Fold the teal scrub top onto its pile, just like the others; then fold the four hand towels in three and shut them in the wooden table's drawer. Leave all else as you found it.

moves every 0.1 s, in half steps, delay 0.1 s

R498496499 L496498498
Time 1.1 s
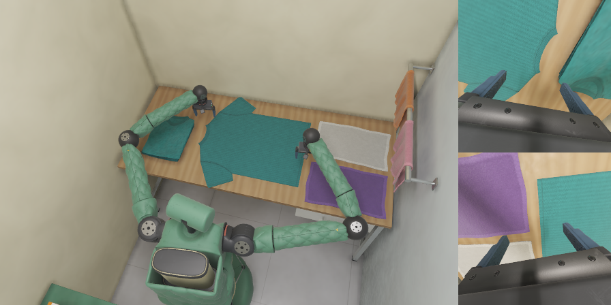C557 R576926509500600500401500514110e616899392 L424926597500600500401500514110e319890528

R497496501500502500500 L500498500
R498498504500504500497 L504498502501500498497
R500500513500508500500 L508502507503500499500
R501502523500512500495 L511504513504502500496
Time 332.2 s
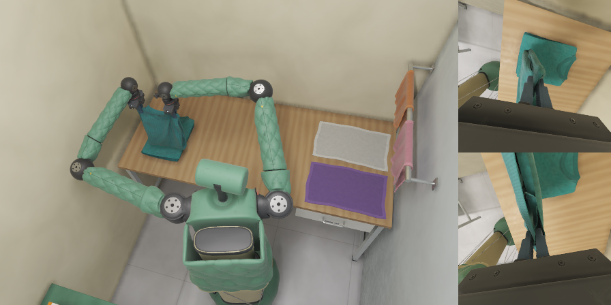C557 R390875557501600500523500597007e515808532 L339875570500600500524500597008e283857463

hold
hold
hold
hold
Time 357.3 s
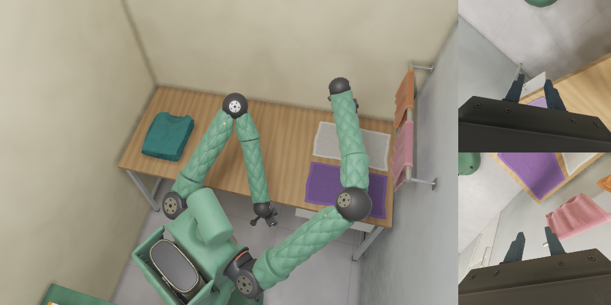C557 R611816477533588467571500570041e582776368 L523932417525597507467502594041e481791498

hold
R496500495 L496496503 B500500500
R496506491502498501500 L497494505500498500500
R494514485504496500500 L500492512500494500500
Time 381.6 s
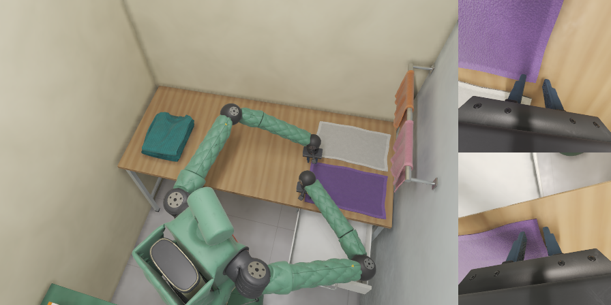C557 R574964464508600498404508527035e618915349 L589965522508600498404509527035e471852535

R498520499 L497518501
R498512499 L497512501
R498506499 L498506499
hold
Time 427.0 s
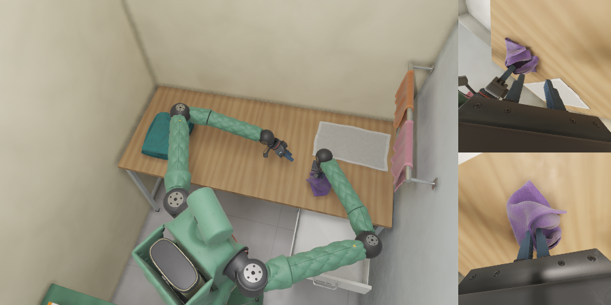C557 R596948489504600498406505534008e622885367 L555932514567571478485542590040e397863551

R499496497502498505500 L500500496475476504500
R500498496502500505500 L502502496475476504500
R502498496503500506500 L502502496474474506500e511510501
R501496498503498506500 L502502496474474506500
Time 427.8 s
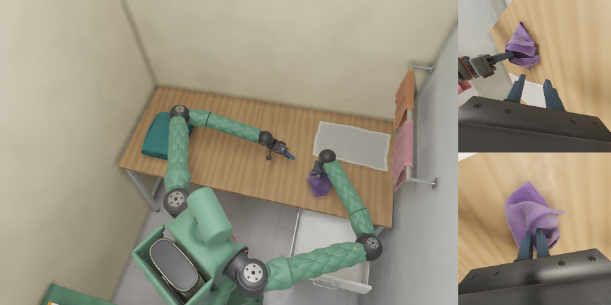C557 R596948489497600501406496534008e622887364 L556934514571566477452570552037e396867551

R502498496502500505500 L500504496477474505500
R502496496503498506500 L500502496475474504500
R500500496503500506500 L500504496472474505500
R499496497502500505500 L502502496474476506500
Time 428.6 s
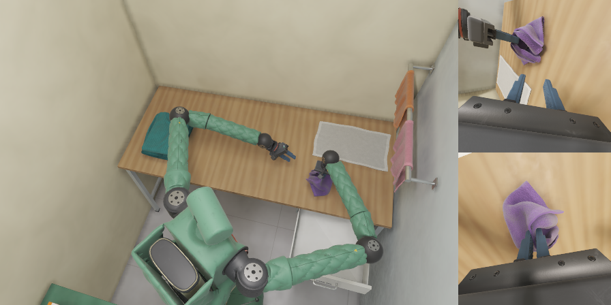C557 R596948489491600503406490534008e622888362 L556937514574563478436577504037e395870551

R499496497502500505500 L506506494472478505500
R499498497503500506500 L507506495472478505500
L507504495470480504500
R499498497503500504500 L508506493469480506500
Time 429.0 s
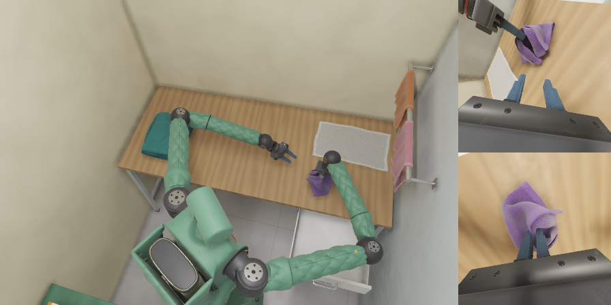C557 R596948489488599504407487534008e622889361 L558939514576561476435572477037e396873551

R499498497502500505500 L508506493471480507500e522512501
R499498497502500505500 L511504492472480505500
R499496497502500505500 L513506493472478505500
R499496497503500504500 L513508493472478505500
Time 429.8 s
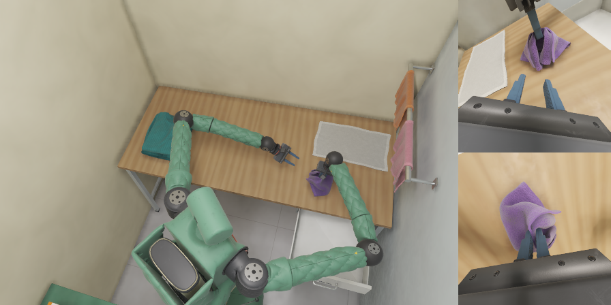C557 R596948489482598506408481533008e622891360 L563943513579555474445546430037e400879551

R500496496502500505500 L517510489472480505500e525518500
R499496497502500505500 L517510489471478507500e528520499
R499498497502500505500 L518510492471478507500e526526498
R499498497503500504500 L517510493470478504500
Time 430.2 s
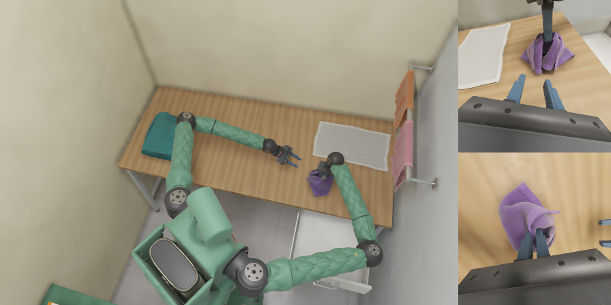C557 R596948489479598507408478533008e623892359 L567946512581553475456526414037e403883551

R499496497503500504500 L515510493472480505500e519546494
R499496497503500504500 L513506489479486505500e512564491
L509504491486490501500e507570488
R498498499501500503500 L508502493488492500500e502580483
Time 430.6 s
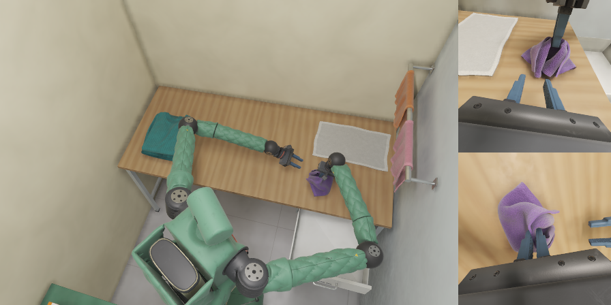C557 R596948489477597508409476533008e623893358 L570948511582551475466509406037e403895549

L509502491490492501500e502600476
R499496497501500503500 L507504495490492501500e502616467
R499496497 L508506498490492501500e506608464
R499496497501500503500 L514508496493494501500e516590466
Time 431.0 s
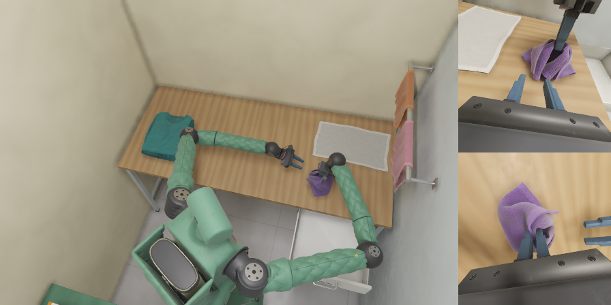C557 R596948489477597508409475533008e623893358 L572949511583550476471502404037e401916543

L523514492e527580467
L526516489500498500500e534556475
L529516489
L531514490
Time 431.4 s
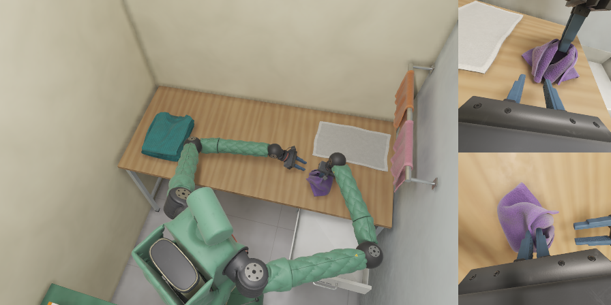C557 R596948489476597508409475533008e623893358 L578954509583550477473500404037e406928538

L531514490
L530514487e540528485
L527514488e539542475
L525512488e535542474
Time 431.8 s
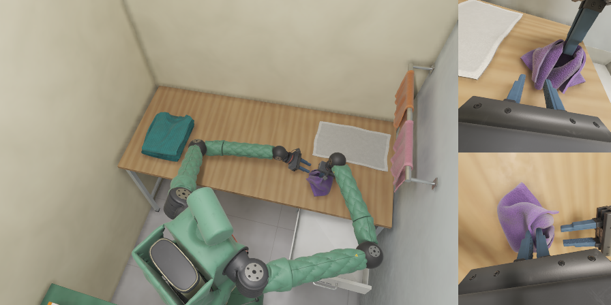C557 R596948489476597508409475533008e623893358 L585958507583550477473500404037e413934535

L523510492
L521508491
L518506492
L515506493e527522485
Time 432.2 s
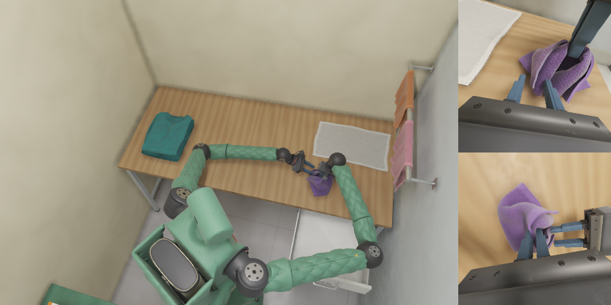C557 R596948489476597508409475533008e623893358 L590960506583550477473500404037e418938532

L512504495e522530480
L509502496e520530479
L505500496e518520485
L502500496
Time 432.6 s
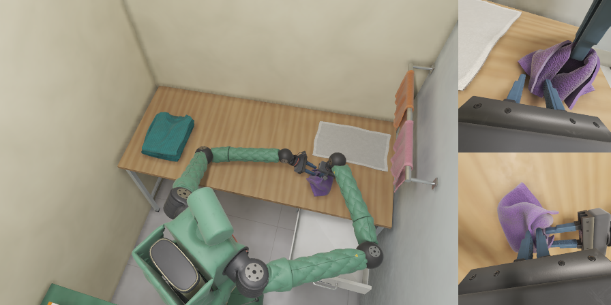C557 R596948489476597508409475533008e623893358 L592961505583550477473500404037e420943529

L501498498
hold
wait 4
R496496500 L497498501
hold
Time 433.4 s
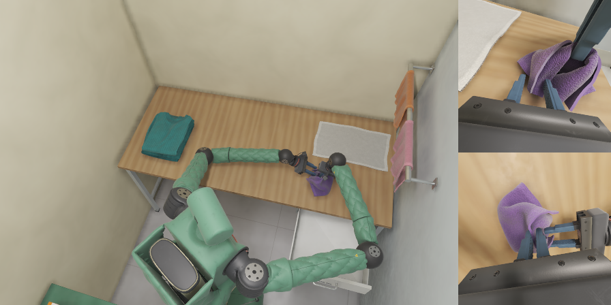C557 R596948489476597508409475533008e623893358 L592961505583550477473500404037e420943529

hold
L499496497
L499496497500500500493
hold
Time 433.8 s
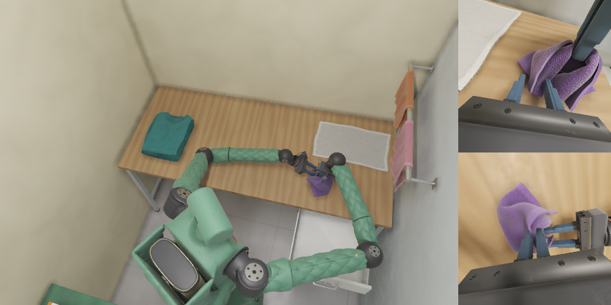C557 R596948489476597508409475533008e623893358 L592961506583550477473500404032e420943529

hold
hold
L500496500500500500492
hold
hold
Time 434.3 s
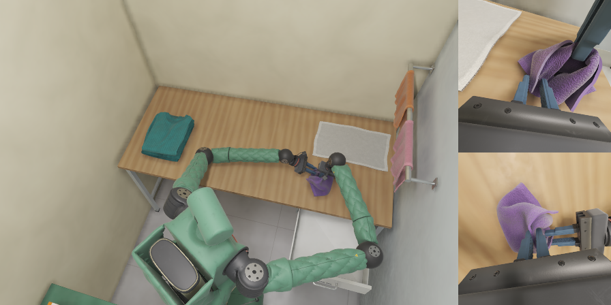C557 R596948489476597508409475533008e623893358 L592961506583550477473500404022e420943529

hold
L499498497500500500490
L498498499500500500490
hold
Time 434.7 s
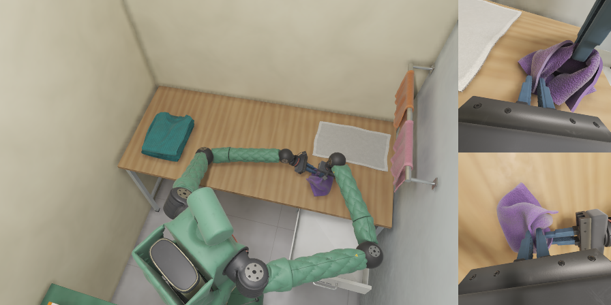C557 R596948489476597508409475533008e623893358 L592961506583550477473500404013e420943529

hold
L501496498500500500495
hold
hold
hold
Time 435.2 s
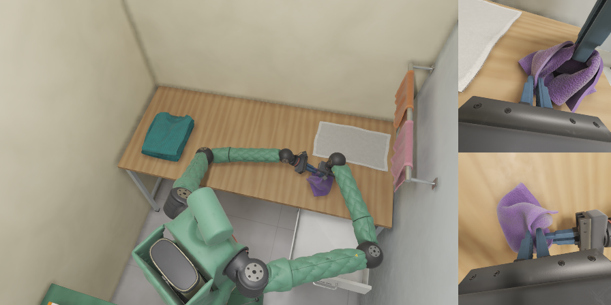C557 R596948489476597508409475533008e623893358 L592961506583550476473500404007e421943529

hold
L500498500
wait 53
L500494500502500501500
R498498499 L501490503504502502500
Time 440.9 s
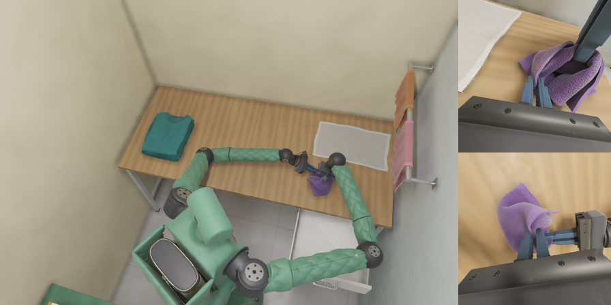C557 R596948489476597508409475533008e623893358 L593961506583550477473500404007e421943529

R499500497 L503484506507504504500
R499502497 L505478512511504506500
R498502499 L507478513512506507500
R498502499 L507478513513506509500
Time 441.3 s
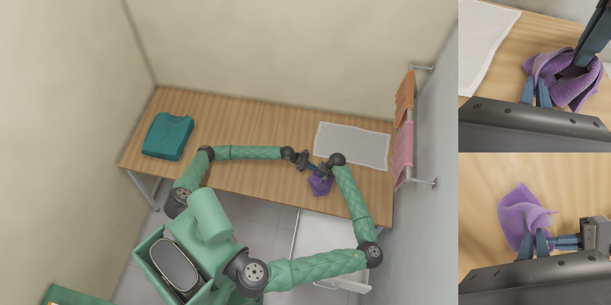C557 R596949489476597508409475533008e622893358 L594957509580556477469506405007e424938531

R498502499 L507482513513506509500
R496502498 L508482514514506508500
R496502498 L508486514513508509500
R498502499 L507484513515512510500e537464511
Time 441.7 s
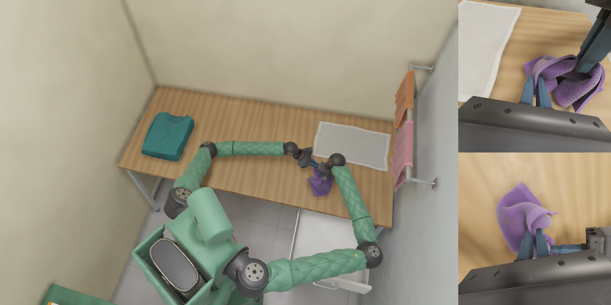C557 R596950489476597508409475533008e622894358 L596955512575563479464512407007e429932534

R499504497 L507486513518512510500
R499504497 L506488515518512510500
R498504499 L507490513515512510500
R498502499 L507492513513510509500
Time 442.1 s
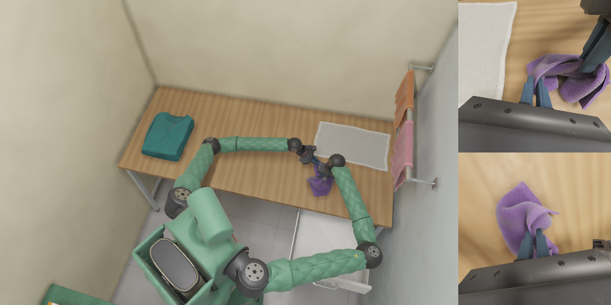C557 R596952489476597508409474533008e622895358 L598953515568571480454519413007e434925536

R497502496 L503494511512506507500
R497500496 L501496507507504504500
L499496506504502502500
hold
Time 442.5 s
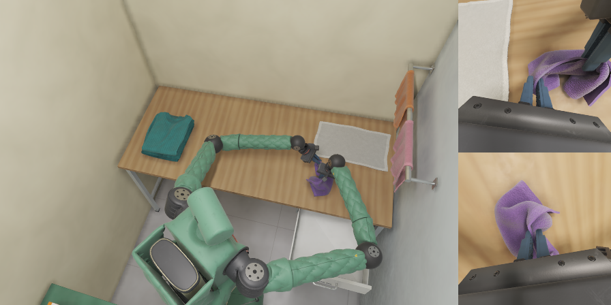C557 R596953489476597509409474533008e622895358 L598952516564574481449522417008e437922537

hold
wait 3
R498498495501500503504
hold
R500496496500500500510
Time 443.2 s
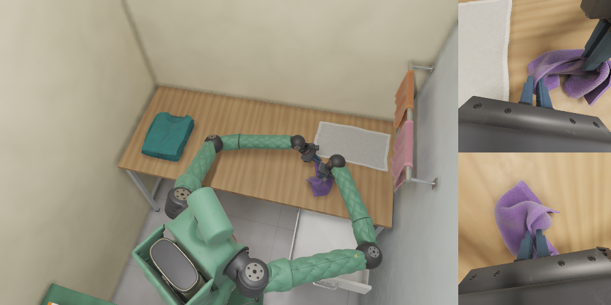C557 R596953489475596509409473533009e622895358 L598952516564574481449522417008e437922537

hold
R499496497498500499497
hold
R501496498500500500505
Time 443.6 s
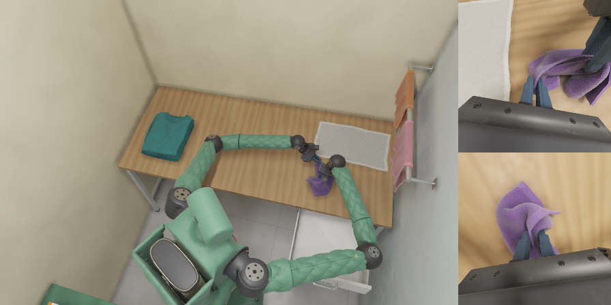C557 R596952489476597509409474533016e622895358 L598952517564574481450523417007e437922537

R501494498
R499492497500500500511
R497490496499504497500
R499482497497508496500 L498498499502500501500
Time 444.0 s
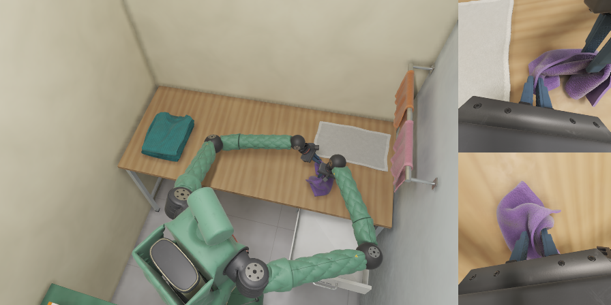C557 R597952489476597509409475534027e622895357 L598953517564574481450523416007e437922537

R499472497497510496500 L499498502
R497464496498512495500 L501496503504502502500
R498462495498512495500 L501496503
R498460495497510496503 L501496503502502501500
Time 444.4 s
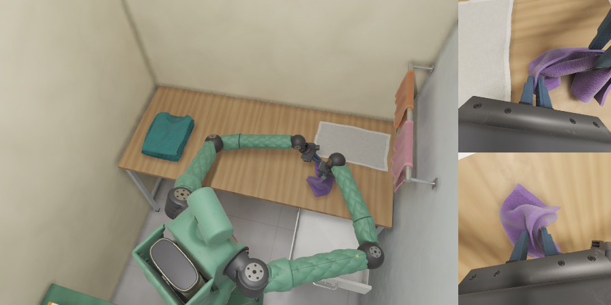C557 R597944488481598509412479543027e623891357 L599953518563576482449523417007e438921537

R498462495497510496500 L500496504502502501500
R496468495498512495500 L500496504
R496480495498514495500 L498496504502502501500
R496488495499520497503 L498496504504502502500
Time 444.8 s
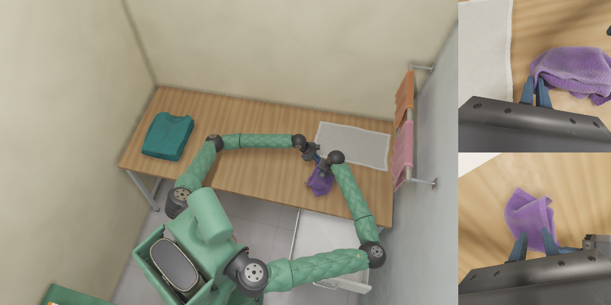C557 R597939487485598510416482552033e624887357 L599953519562576482447524419007e439921537

R496494495503528499500 L500496504505504503500
R493496496506532501500 L500496504506506501500
R490496497505534503500 L498494504504504500500
R488496498505536503504 L495496504504504500500
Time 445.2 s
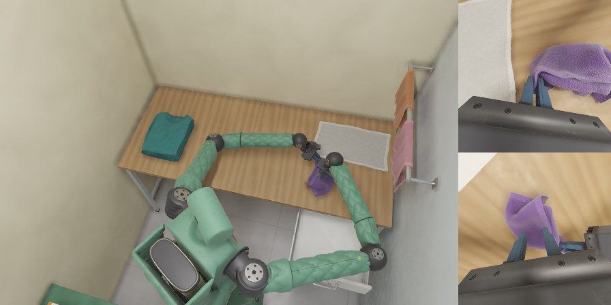C557 R595939487487598516432480570037e624888353 L599952520561578483444526421007e439919538

R483496498506536501500 L497496505504506500500
R481498497506536501500 L497496505504506502500
R480498498504536500500 L498496504504506502500
R480498498504536500505 L498496504506506501500
